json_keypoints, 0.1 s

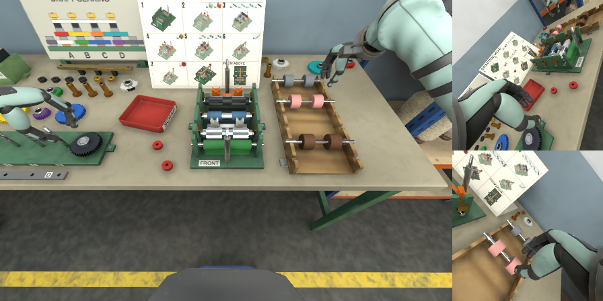R 646 -281 153, -1 1 -100, 100 6 -1, 24, tips 12 21 105, 18 58 106, 3 58 105. L 426 318 192, 2 -6 -100, -90 44 -4, 27, tips 13 -20 104, 18 -59 105, 3 -59 106. Base. Head 0 42. Camera 198 1 458, 56 0 -83, 0 -100 0
{"right": {"points": [647.9, -282.2, 273.2, 624.3, -282.8, 153.4, 668.6, -279.9, 152.9], "thumb": [12.4, 21.2, 104.8], "index": [18.0, 58.2, 105.8], "middle": [3.4, 58.2, 104.9]}, "left": {"points": [423.8, 325.3, 311.8, 404.9, 328.3, 191.0, 446.8, 307.6, 193.0], "thumb": [12.8, -19.9, 104.0], "index": [17.9, -59.4, 105.5], "middle": [2.9, -59.2, 105.5]}, "base": [0.0, 0.0, 0.000], "head": [0.002, 0.734]}

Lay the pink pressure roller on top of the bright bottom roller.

{"right": {"points": [674.7, -272.9, 228.2, 652.0, -273.8, 108.3, 696.4, -272.6, 108.1], "thumb": [12.3, 21.2, 104.8], "index": [18.0, 58.1, 105.4], "middle": [3.4, 58.9, 104.9]}, "left": {"points": [413.0, 344.3, 311.3, 392.4, 353.6, 191.2, 434.6, 333.5, 191.5], "thumb": [13.0, -20.1, 104.0], "index": [17.9, -60.0, 105.4]}, "base": [-0.1, 0.0, 0.000], "head": [0.000, 0.732]}
